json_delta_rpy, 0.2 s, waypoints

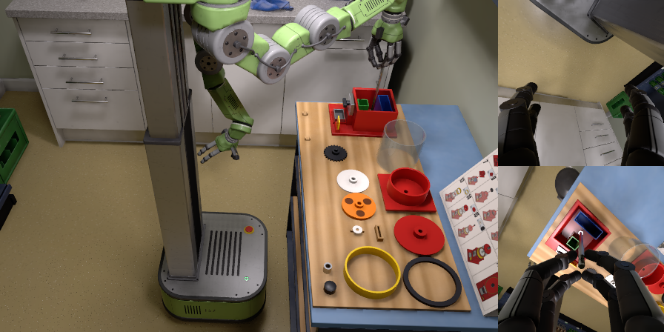R 561 160 1120, 0 -1 -100, 66 -75 1, 10, tips 18 -13 146, 18 13 147, -18 8 146, -18 -7 146. L -2 258 590, -44 24 -87, -80 -55 25, 126, tips 18 74 147, 18 -74 147, -18 -74 147, -18 74 147. Base. Camera 177 -1184 1939, -2 71 -70, 100 4 1

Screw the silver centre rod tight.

{"right": {"position": {"x": 14.2, "y": -5.4, "z": 0.0}, "rotation": {"roll": 0.1, "pitch": 0.3, "yaw": 50.4}, "grip": 0.11, "thumb": {"thumb_x": 0.0, "thumb_y": -2.4, "thumb_z": -0.8}, "index": {"index_x": 0.0, "index_y": 3.0, "index_z": -1.0}, "middle": {"middle_x": 0.0, "middle_y": 5.3, "middle_z": -0.6}, "ring": {"ring_x": 0.0, "ring_y": -5.3, "ring_z": -0.7}}, "left": {"position": {"x": -0.3, "y": -0.4, "z": 0.6}, "rotation": {"roll": 0.5, "pitch": 0.0, "yaw": 0.3}}, "base": {"forward": -0.1, "left": 0.0, "turn_left": 0.0}}
